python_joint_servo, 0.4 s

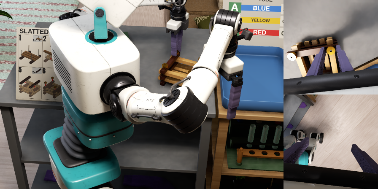R joints 1 119 34 117 -47 103 -139, 294 -329 1186, 0 0 -100, 0 -100 0, 128. L joints 79 46 -76 75 -99 93 152, 551 335 919, 0 0 -100, 82 58 0, 33. Torso joints 380. Base. Camera -392 -1202 2033, 36 71 -60, 89 -45 0
right.servo_j([0.015, 2.081, 0.587, 2.039, -0.828, 1.794, -2.430])
right.gripper.move(0.128)
left.servo_j([1.374, 0.811, -1.334, 1.301, -1.729, 1.623, 2.654])
left.gripper.move(0.033)
torso.move(0.380)
base.move(0.000, 0.000, 0.000)

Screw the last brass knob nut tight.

left.servo_j([1.373, 0.813, -1.330, 1.298, -1.724, 1.620, 2.650])
left.gripper.move(0.000)
